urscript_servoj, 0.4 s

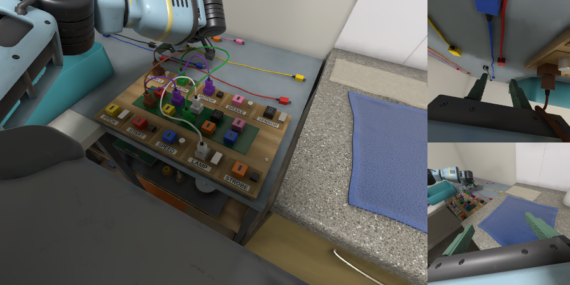R joints 96 111 -55 127 -31 41 -52, 413 -353 1101, 59 70 -40, 77 -64 1, 110. L joints 129 29 -121 62 61 -96 -62, 661 454 919, 7 81 -58, -100 9 0, 48. Torso joints 368. Base. Head 28 55. Camera 191 34 1259, 51 27 -82, 47 -88 0
servoj([1.6671, 1.9301, -0.9632, 2.2101, -0.5341, 0.7194, -0.8996]) # right
rq_move(0) # right
servoj([2.2487, 0.5131, -2.1148, 1.0815, 1.0649, -1.6690, -1.0754]) # left
rq_move(144) # left
set_torso([0.368])
set_base([0.000, 0.000, 0.0000])
set_head([0.4889, 0.9609])

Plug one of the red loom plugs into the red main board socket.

servoj([2.1873, 0.4802, -2.1068, 0.9625, 1.0724, -1.6556, -1.0747]) # left
rq_move(181) # left
